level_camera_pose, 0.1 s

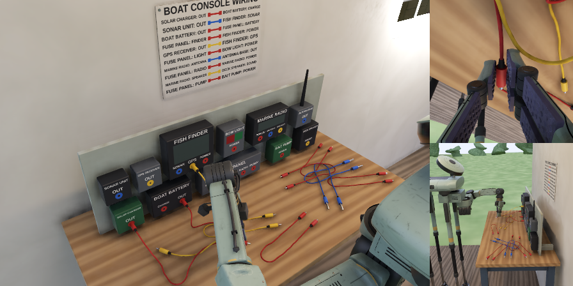R 69 771 644, 22 97 3, 17 -7 98, 11. Base. Camera 853, 0 56 83, 100 -1 0
R517693411522597503517493598011 B500500500

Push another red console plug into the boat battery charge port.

R511687414520598510484493598000
